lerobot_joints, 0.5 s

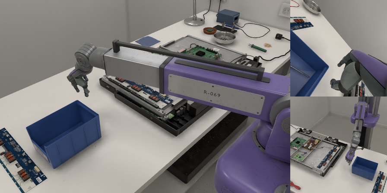R joints -16 88 184 -14 -58 14, 784 184 961, -7 -12 -99, 99 7 -8, 24, tips 15 18 122, 15 77 123, 6 37 87, -9 31 79, -18 33 70. Torso joints 689. Camera -45 626 1596, 57 -56 -59, -71 -70 -2
{"j1.pos": -16.2, "j2.pos": 88.5, "j3.pos": 183.7, "j4.pos": -14.2, "j5.pos": -58.0, "j6.pos": 14.1, "grip.pos": 26, "thumb_x.pos": 15.0, "thumb_y.pos": 17.7, "thumb_z.pos": 121.9, "index_x.pos": 15.4, "index_y.pos": 77.4, "index_z.pos": 122.9, "middle_x.pos": 6.1, "middle_y.pos": 36.6, "middle_z.pos": 86.7, "ring_x.pos": -9.0, "ring_y.pos": 31.4, "ring_z.pos": 78.6, "little_x.pos": -18.3, "little_y.pos": 32.6, "little_z.pos": 70.2, "t1.pos": 688.5}

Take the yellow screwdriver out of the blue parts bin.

{"j1.pos": -26.8, "j2.pos": 88.9, "j3.pos": 196.9, "j4.pos": -18.7, "j5.pos": -61.1, "j6.pos": 21.9, "grip.pos": 26, "thumb_x.pos": 14.7, "thumb_y.pos": 17.6, "thumb_z.pos": 122.1, "index_x.pos": 15.3, "index_y.pos": 77.7, "index_z.pos": 122.9, "middle_x.pos": 6.6, "middle_y.pos": 36.4, "middle_z.pos": 86.9, "ring_x.pos": -9.2, "ring_y.pos": 31.3, "ring_z.pos": 78.3, "little_x.pos": -18.0, "little_y.pos": 32.9, "little_z.pos": 71.2, "t1.pos": 688.5}
